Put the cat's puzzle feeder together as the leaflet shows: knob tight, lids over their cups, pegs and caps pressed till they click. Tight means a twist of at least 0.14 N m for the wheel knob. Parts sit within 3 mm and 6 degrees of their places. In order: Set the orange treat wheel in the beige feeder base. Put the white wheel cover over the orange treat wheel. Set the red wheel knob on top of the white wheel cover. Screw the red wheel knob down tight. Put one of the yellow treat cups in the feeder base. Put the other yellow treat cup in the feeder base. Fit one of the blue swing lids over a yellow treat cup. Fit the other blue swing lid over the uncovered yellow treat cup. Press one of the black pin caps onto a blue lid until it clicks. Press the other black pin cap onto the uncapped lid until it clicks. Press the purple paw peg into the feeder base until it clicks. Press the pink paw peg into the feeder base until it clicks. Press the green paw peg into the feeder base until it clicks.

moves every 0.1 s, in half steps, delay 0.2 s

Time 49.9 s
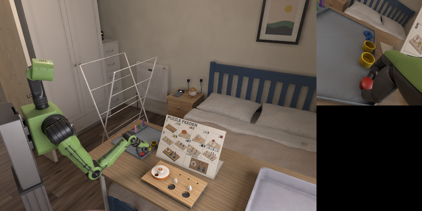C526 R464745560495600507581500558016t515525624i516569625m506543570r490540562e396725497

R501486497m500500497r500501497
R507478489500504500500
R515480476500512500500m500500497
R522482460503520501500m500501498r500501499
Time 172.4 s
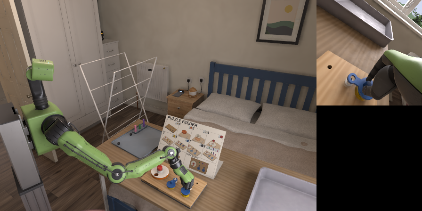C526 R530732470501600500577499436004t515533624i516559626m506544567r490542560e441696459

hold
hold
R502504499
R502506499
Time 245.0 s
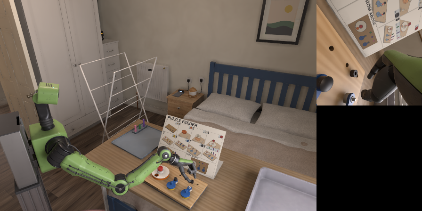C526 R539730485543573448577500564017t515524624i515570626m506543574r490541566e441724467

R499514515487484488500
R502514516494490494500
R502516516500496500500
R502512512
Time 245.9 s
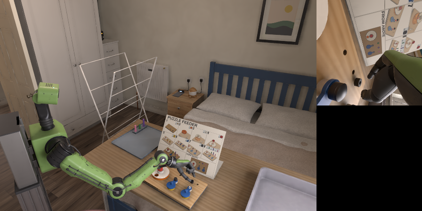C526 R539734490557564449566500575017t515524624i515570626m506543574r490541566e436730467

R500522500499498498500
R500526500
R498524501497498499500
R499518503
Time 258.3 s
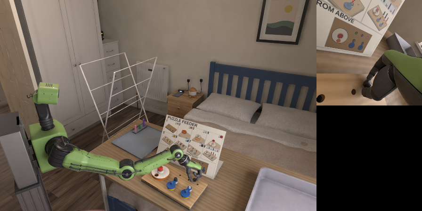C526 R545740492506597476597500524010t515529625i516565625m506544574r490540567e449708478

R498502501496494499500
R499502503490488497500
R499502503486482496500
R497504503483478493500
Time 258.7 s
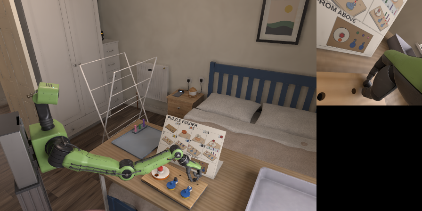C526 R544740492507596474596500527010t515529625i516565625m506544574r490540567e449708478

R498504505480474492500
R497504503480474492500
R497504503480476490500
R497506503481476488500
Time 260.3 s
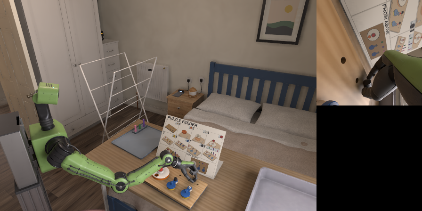C526 R544740492548573451571500570010t515529625i516565625m506544574r490540567e440726473

R503498501514516510500
R502500499510512509500
R502500499506508506500
R501502502
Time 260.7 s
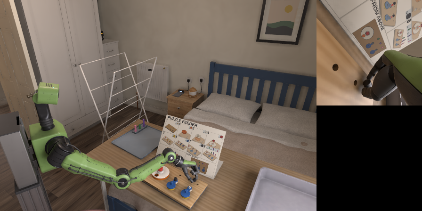C526 R544740493536581454579499561010t515529625i516565625m506544574r490540567e443721475

hold
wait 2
Rt500505500i500496500
hold
Ri500496500
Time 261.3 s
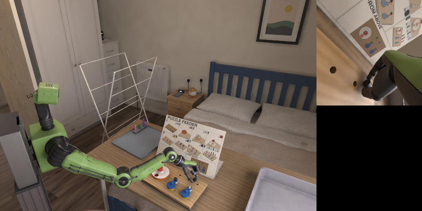C526 R544740493533583455580500560010t515529625i516565625m506544574r490540567e444719475

Rt500503499i500497499m500500499r500500499
Rt500506498i500494498m500500497r500500497
hold
Rt500508498i501494498m500500497r500500497
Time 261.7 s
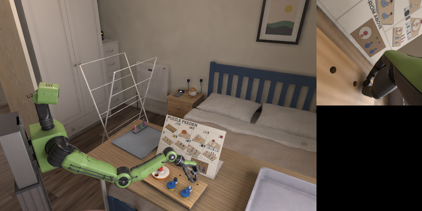C526 R544740493533583455580500560007t515531625i515563626m506544574r490540566e444719475

Rm500500497r500500497
Ri501494499m500500497r500500497
hold
Rm500500497r500501498
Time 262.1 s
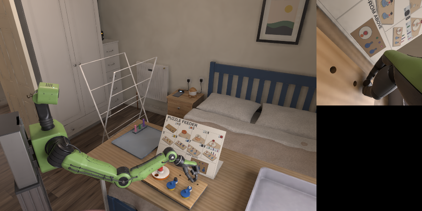C526 R544740493533583455580500560006t515532624i515562625m506544570r490540562e444719475

R500500500501502502500
R502496499503504503500
R502494499508510504500
R502496499513516506500
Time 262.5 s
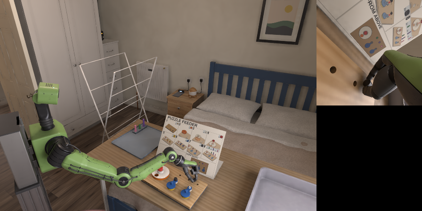C526 R544740493533583455581500559006t515532624i515563626m506544567r490541560e444719476

R502498499516520509500
R503500497519524510500t502506498r500501499
R503498497520526510500
R503500497520526510500
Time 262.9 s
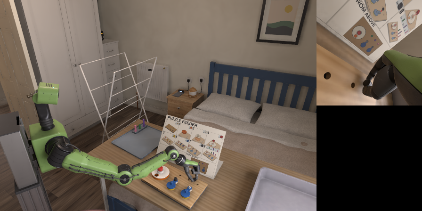C526 R544739492524589460586500550006t515532624i515563626m506544567r490541559e446715477

R503500497522528507500
R503500497521528505500
R501500497521528505500
R501500497521528505500
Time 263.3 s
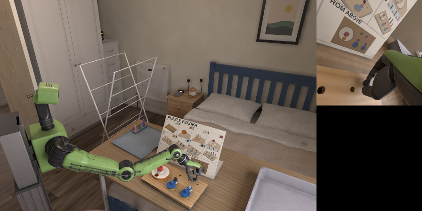C526 R544739492510595472595499531006t516532624i515563626m506544567r490542559e449710478

R501502496520528503500
R500500494520528502500
R500502494519528500500
R501502496519530500500
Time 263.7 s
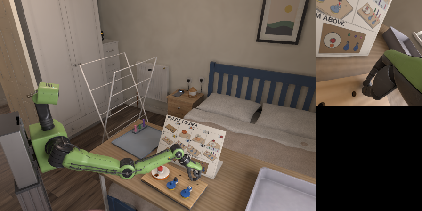C526 R544739492501599486600500510006t516532624i515563626m506544567r490542559e450706478

R499502498520530497500
R499502498520530495500
R499504496518528496500
R499502496518528496500
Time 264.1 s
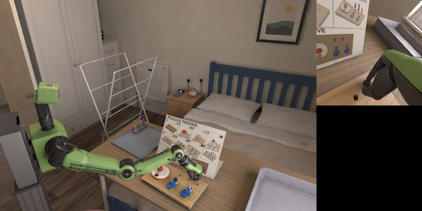C526 R544738492501600501599500487006t516532624i515563626m506544567r490542559e450707476

R497502497519528493500t500506499i501493498
R497502497519528493500
R497504497520528491500
R497504499519528489500
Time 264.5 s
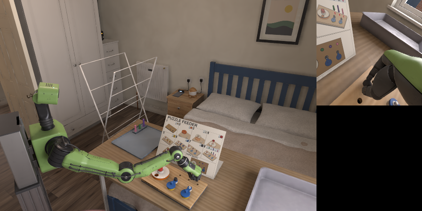C526 R544738492506599515594499466006t516532624i516562626m506544567r490542559e448711474

R497506499521526488500
R498504501521524486500
R496504499520522484500
R494504496520522484500
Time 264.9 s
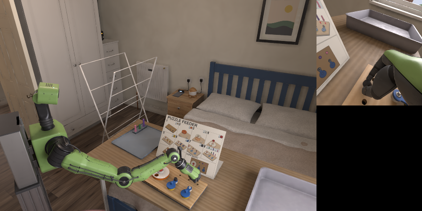C526 R544739492518594528584499446006t515532625i516562625m506544567r490542559e446716471

R494506496520520484500
R495506498518516485500
R497508499514510486500
R500510500511506490500
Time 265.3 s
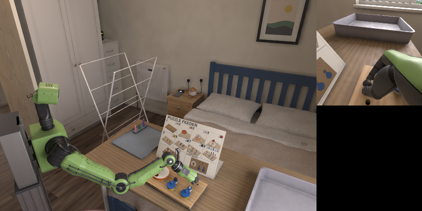C526 R544739491534586538574500433006t515532625i516562625m506544567r490542559e441723467

R498508501506504494500
hold
hold
hold
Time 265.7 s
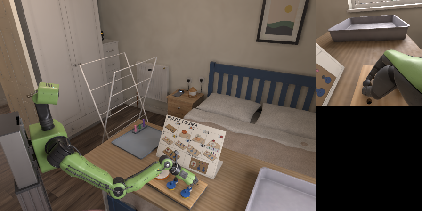C526 R543740491543580543570500429006t515532625i516562625m506544567r490542559e438727464

hold
hold
R501502504
hold
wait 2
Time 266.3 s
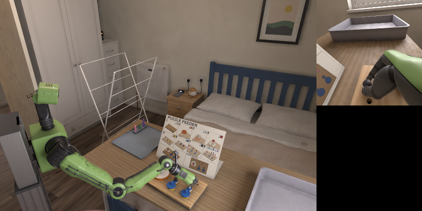C526 R543740491543579543570500429006t515532625i516562625m506544567r490542559e438727464

Rt500504499i500497499
Rt501500500i500499500
Rt500498500i500502500
Rt500497500i500503500
Rt500496500i500504500
Rt500494500i500506500m500500502r500499502
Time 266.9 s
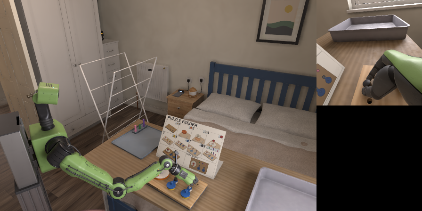C526 R543740491543580543570500429008t516530625i515563626m506544567r490542559e438727464

Rr500499504
Rm500500502r500499505
Rm500500502r500499505
Rm500500502
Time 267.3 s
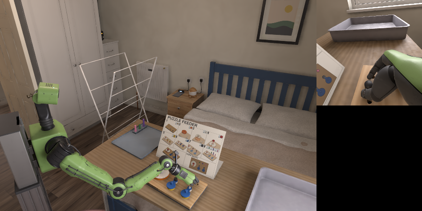C526 R543740491543580543570500429017t515525625i516569626m506544568r490541561e438727464

R501500502m500500502
R501496502497498503500m500500502r500500501
R503488501492496507500m500500502
R503478503488492513500m500500502
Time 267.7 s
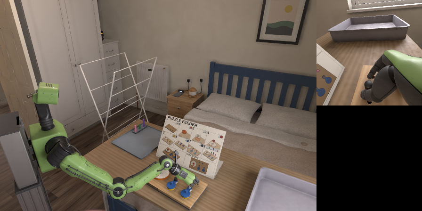C526 R543740491543580543570500429018t515524625i516570626m506544570r490540565e438727464

R504478505484488514500m500500502
R503486503483484517500m500500502
R503492501481482517500
R503492501480480516500
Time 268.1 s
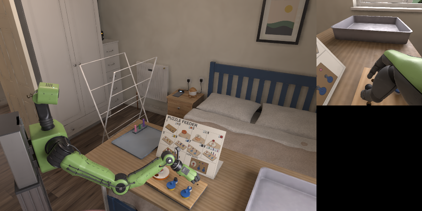C526 R544736491534586538575500433018t515524625i516570626m506544573r490540566e442722467

R503492503479476514500
R503492503481476513500
R501492504481476511500
R501492502482474509500
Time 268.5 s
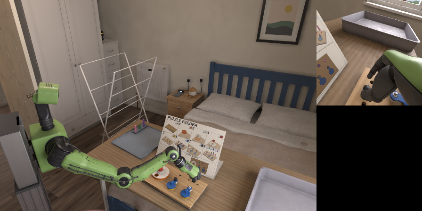C526 R544734491518594528584500446018t515524625i516570626m506544574r490540566e447715471

R501492502482474509500
R501492502483474506500
R501494502485476505500
R501494502487480505500
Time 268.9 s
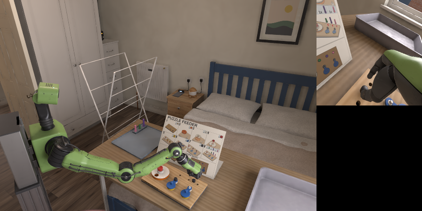C526 R544732492506598516593500463018t515524625i516570626m506544574r490540566e449709474

R501496502490484501500
R501498502492486501500
R500500500494490502500
hold
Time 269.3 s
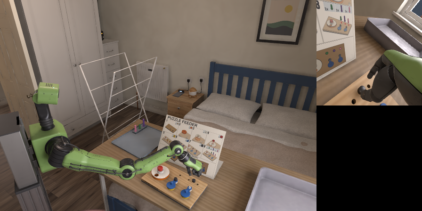C526 R544730492502600506598500479018t515524625i516570626m506544574r490540566e451705476

R498500501
hold
hold
hold
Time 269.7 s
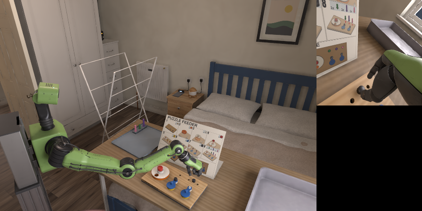C526 R544730492500600504599500483018t515524625i516570626m506544574r490540566e451704476

hold
R499502498
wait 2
Rt500499500i499502500m500500501
Rt499492501i500510502m499501510
Rt499479501i502522501m498513533
Rt500470499i506529499m499540547
Rt501473497i504523497m500554538
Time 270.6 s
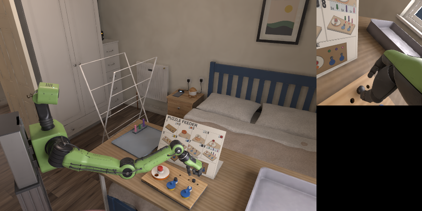C526 R544730492501600504599500483026t515519625i515577627m506544581r490540566e451704476

Ri506514497m502548517
Rm502527502
Rm501511499
hold
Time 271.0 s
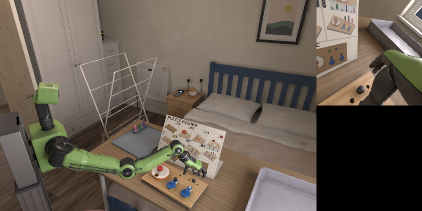C526 R544730492501600504599500483096t515489623i522605624m506600626r490540566e451704476

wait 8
Rt500502501i500498501m500498501
R499502498498498501500t500514501i500487501m500490500
R497504499496496501500t500517501i500485501m500488500
R497508499496494499500i500488500m500489500
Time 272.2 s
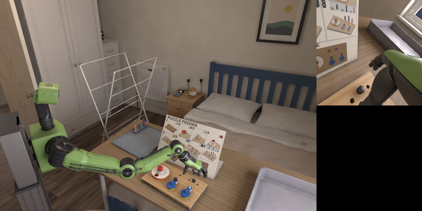C526 R544730492501600504599500483096t515488623i524606624m506605625r490540566e451704476

R497512499494492500500t500511500i500489500m500488500
R497516499t500514500i500488500m500488500
R498518501t500514500i500489500m500488500
R500512500t500511500i500488500m500488500
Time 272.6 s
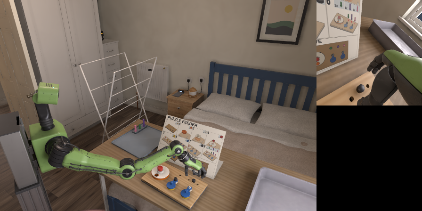C526 R543731491500600500599500487069t515506624i523588625m506591625r490540566e451705476

R500506500t500509500i500489500m500488500
Rt500502500i500495500m500493500
Rt500502500i500496500m500495500
Rm500499500
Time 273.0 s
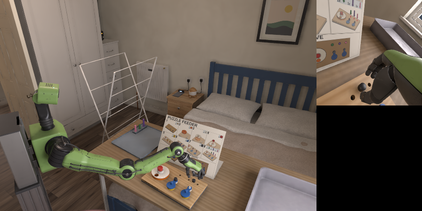C526 R543733491500600500599500488038t515521624i523573626m506575625r490540566e450706476

Rt500507499i500495499m500497499r500500499
R500504500t500502500i500498500m500498500r499500500
R500514500t500508498i500496499m500495499r500500499
R500524500t500499500i500502500m500500501r500500501
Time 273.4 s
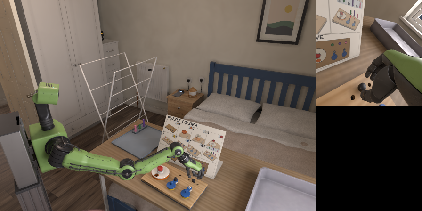C526 R543733491500600500599500488030t515524624i523568625m506570625r490540566e450706476

R500530500m500501500
R500528500
R500518500
hold
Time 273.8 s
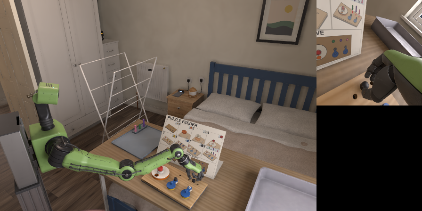C526 R543737491500600500599500488026t515527624i523568625m506568625r490540566e450708476

hold
Rt500503500i500497500m500496500
Rt500510500i500489500m500489500
Rm500489500
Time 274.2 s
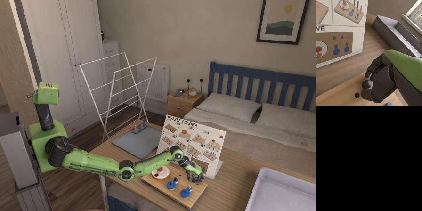C526 R543740491500600500599500488028t515526624i523569625m506569625r490540566e449708476

Rt500504499i500499499m500499499r500500499
Rt501509497i499498499m500498498r500500497
Rt501516495i499495498m499495497
Ri499493498m499493497r500500497
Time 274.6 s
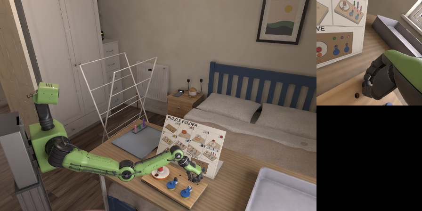C526 R544739491500600500599500488015t515532624i524562625m506562625r490540566e449708476

Ri499492497m500492497r500500497
Ri499491497
Ri499492498r500500497
Rt501514495
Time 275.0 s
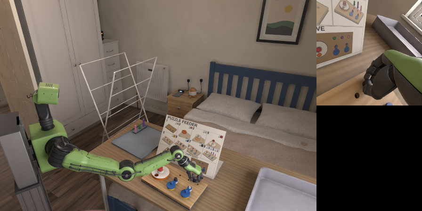C526 R544739491500600500599500488012t515534624i524561625m506562624r490540562e449708476

R499500498r500501497
R497490497
R495478491500502500500
R483468470499512498500r500501498
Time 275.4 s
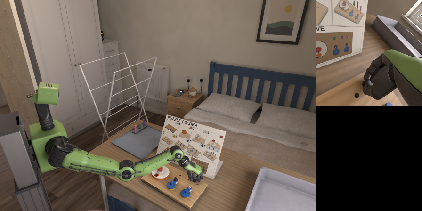C526 R543739491500600500599500487012t515534624i524561625m507562625r490541558e449708476

R470464447501522496500
R465468436501526496500
R465476438501526497500
R476496457499518498500
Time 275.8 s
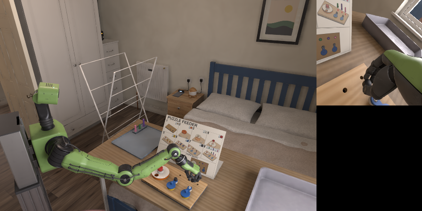C526 R539732483502600500597498476012t515534624i524561625m507562625r490542556e448711471

R489514481
R495514493
R499506496499500503500
hold
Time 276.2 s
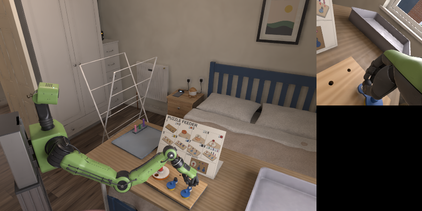C526 R535731476504600499594496466012t515534624i524561625m507562625r490542556e446716464

hold
hold
R498504501502502499500
R498504501504504499500
R497506499504506499500
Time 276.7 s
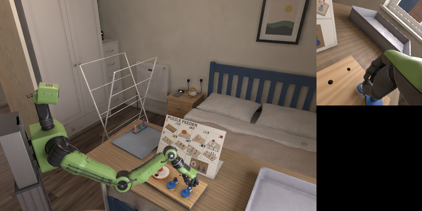C526 R535731476503600499594497466012t515534624i524561625m507562625r490542556e446715464

R497510499504506499500t502514495r500501499
R499514498
R500514500502502499500
hold
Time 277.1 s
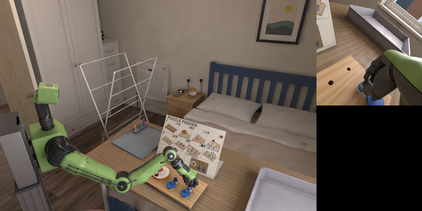C526 R535732476504600501593497462012t515534624i524561625m507562625r490543556e445716463

hold
R500502500
hold
Rt502517494i498490497m499491497r500500501
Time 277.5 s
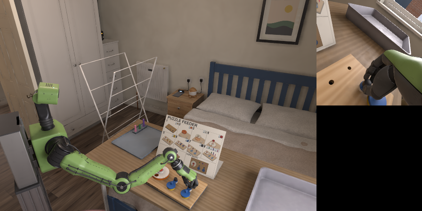C526 R535734476504600502592497461012t515534623i524561625m507562625r490543555e445717463

R500506500t503523491i497487495m499488495
R500510500t503524490
R498514501t504525490i497486495m499487495
R497516499
